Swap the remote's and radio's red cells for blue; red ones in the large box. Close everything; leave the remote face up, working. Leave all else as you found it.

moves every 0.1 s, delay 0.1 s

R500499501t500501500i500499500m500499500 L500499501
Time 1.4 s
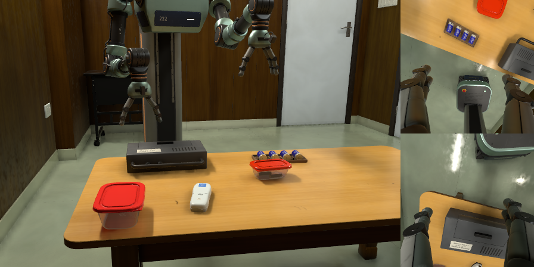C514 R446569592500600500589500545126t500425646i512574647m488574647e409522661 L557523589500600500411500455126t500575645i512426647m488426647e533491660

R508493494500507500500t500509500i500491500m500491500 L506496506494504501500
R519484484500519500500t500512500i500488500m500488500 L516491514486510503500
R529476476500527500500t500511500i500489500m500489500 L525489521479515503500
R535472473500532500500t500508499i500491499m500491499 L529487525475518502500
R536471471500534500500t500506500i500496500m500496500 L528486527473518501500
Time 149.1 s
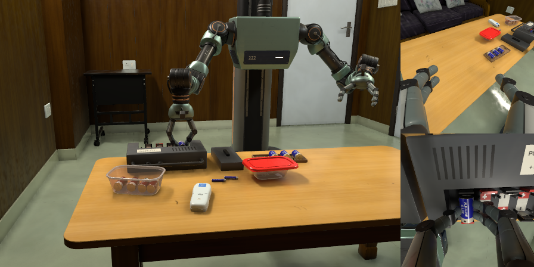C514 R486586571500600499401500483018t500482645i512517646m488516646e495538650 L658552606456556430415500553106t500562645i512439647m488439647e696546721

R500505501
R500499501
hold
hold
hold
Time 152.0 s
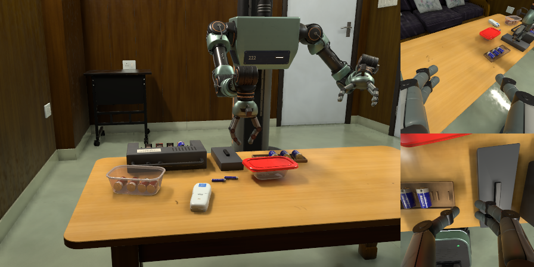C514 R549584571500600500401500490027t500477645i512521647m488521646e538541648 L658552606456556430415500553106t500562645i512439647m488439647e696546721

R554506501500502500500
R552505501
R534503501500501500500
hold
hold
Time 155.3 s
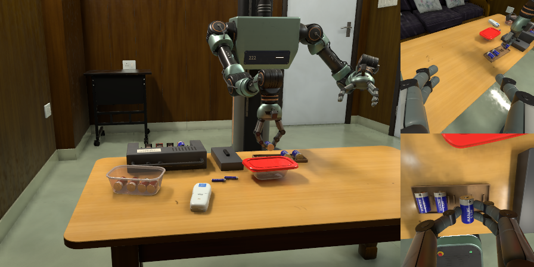C514 R563583573502600491400501491019t500482644i512518646m488517646e545544653 L658552606456556430415500553106t500562645i512439647m488439647e696546721

R453470511488499498500
R450475509489499498500
R447482506493499500500
R446488504497499502500
R444493501500499504500
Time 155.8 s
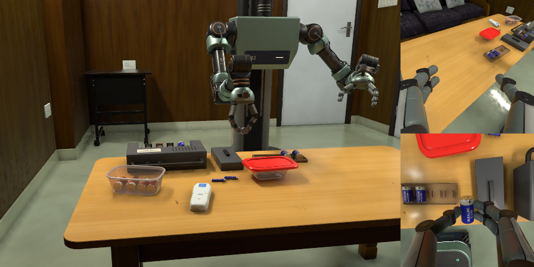C514 R538572577504597476401501488018t500482644i512518646m488517646e526553660 L658552606456556430415500553106t500562645i512439647m488439647e696546721

R442497500500499504500
R443499499500499504500
R442500498500499503500
R443503496503499502500
R444506494506499502500
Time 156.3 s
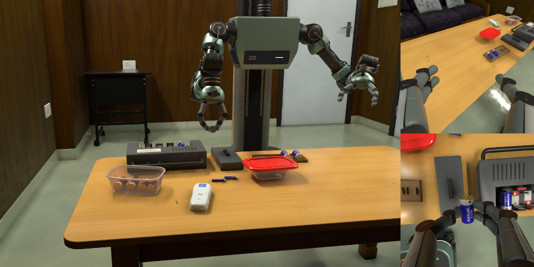C514 R508573576498597477401495486019t500482644i512518646m488517646e500549660 L658552606456556430415500553106t500562645i512439647m488439647e696546721

R445508491509499501500
R446509489511499499500
R449510488511499498500
R453510488510499499500
R464509491509499499500
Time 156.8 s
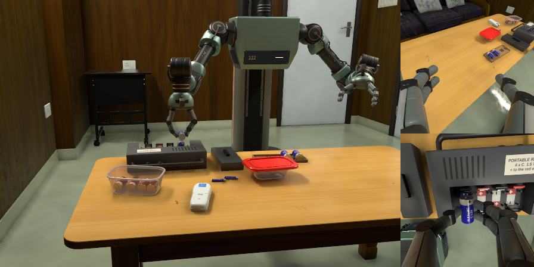C514 R482578571500600496401500484019t500482644i512518646m488517646e491535651 L658552606456556430415500553106t500562645i512439647m488439647e696546721

R479504495505499500500
hold
hold
hold
hold
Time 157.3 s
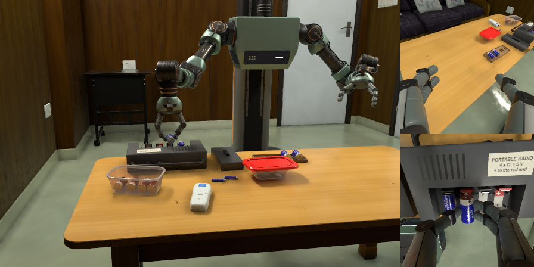C514 R476579569501600500401501483018t500482644i512518646m488517646e491531647 L658552606456556430415500553106t500562645i512439647m488439647e696546721

hold
hold
R501498501
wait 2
R500499501
hold
R500500501
R500502501500502500500
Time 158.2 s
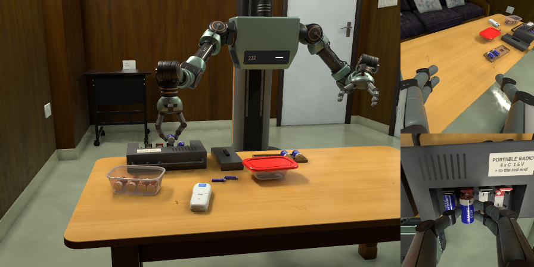C514 R477580569500600500401500483018t500482644i512518646m488517646e491531647 L658552606456556430415500553106t500562645i512439647m488439647e696546721

R500504501
R500505501
R500504501
R500504501
R500504500
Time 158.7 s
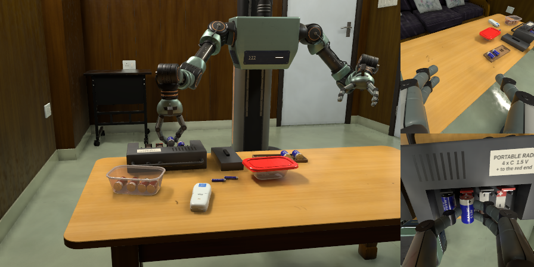C514 R476582570500600500401500485018t500482644i512518646m488517646e492532647 L658552606456556430415500553106t500562645i512439647m488439647e696546721

R500504500
R500504501
R500504501
R500505501
R500504501
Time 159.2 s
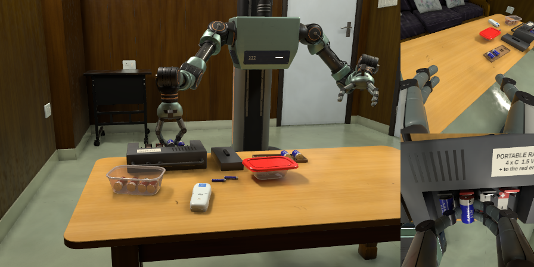C514 R477585569500600500401500485018t500482644i512518646m488517646e492532647 L658552606456556430415500553106t500562645i512439647m488439647e696546721

R500504501
R500505502
R500505501
R500506501500501500500
R500499501500500500500
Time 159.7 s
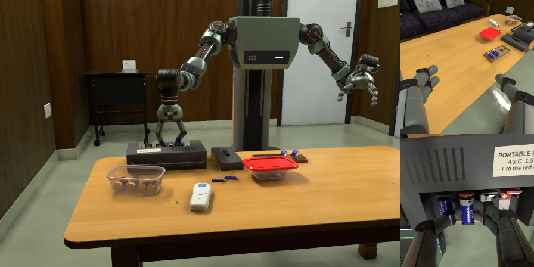C514 R476586569500600500401500485018t500482644i512517646m488517646e492532647 L658552606456556430415500553106t500562645i512439647m488439647e696546721

hold
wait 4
Rt500516493i500487495m500487495
R500498501t500504499i500497499m500497499
R500498501500501500500t500499500i500501500m500501500
Rt500498500i500502500m500502500
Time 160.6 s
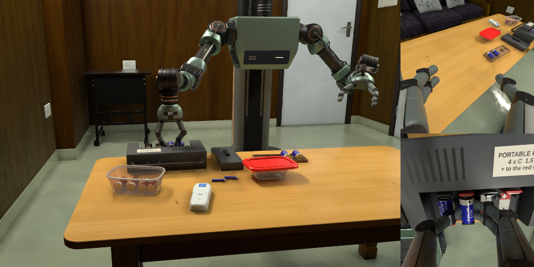C514 R476586569500600500401500485020t500481645i512518646m488518646e492532647 L658552606456556430415500553106t500562645i512439647m488439647e696546721

hold
R500497501
R501488501
R505478501
R521476500t500499500i500501500m500501500
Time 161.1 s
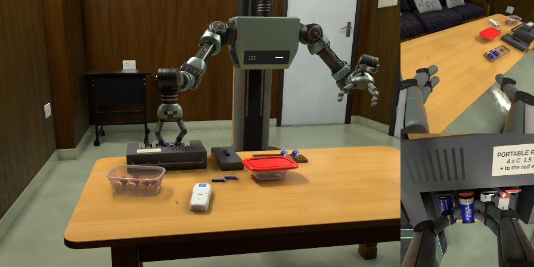C514 R477583570500600500401500486023t500480645i512520646m488520646e492532647 L658552606456556430415500553106t500562645i512439647m488439647e696546721

R538482501
R551493501501501499500t500498500i500501500
R557500501t500499501m500501501
R558504501500501500500t500499501
R558505502500501500500i500501500m500501500
